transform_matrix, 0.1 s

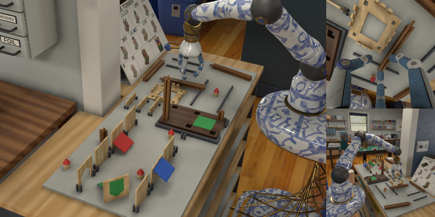R 528 41 100, 2 1 -100, -2 -100 -1, 45, tips 0 -30 146, 26 16 147, -27 15 147. Base. Camera 37 1525 991, 30 -77 -57, -92 -40 4
matrix: 1.000 -0.018 0.024 0.528 -0.019 -1.000 0.012 0.041 0.023 -0.012 -1.000 0.100; gripper: 0.045; thumb: 0.000 -0.030 0.146; index: 0.026 0.016 0.147; middle: -0.027 0.015 0.147
base: 0.000 0.000 0.000

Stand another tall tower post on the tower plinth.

matrix: 0.976 -0.022 -0.215 0.541 -0.017 -1.000 0.026 0.002 -0.216 -0.022 -0.976 0.082; thumb: 0.000 -0.030 0.147
